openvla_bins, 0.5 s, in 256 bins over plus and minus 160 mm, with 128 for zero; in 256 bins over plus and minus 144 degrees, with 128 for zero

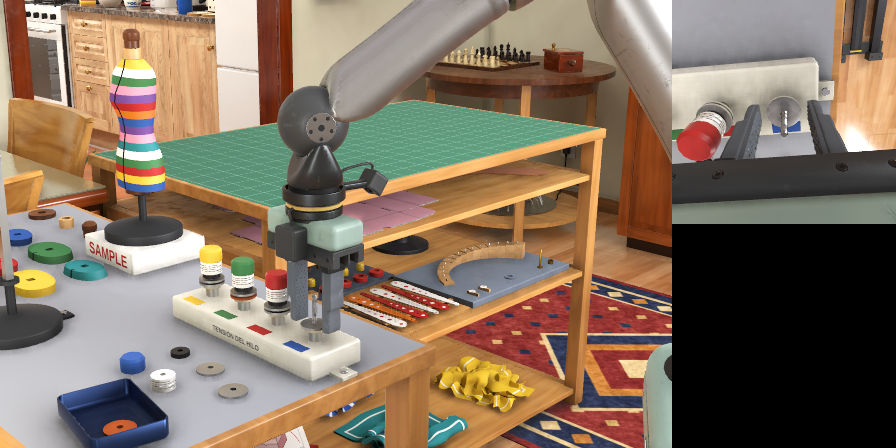R -24 104 1069, 0 96 29, 69 21 -69, 43. Base. Camera 465, 0 -96 -29

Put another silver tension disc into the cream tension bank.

117 92 115 128 128 128 100 128 128 128
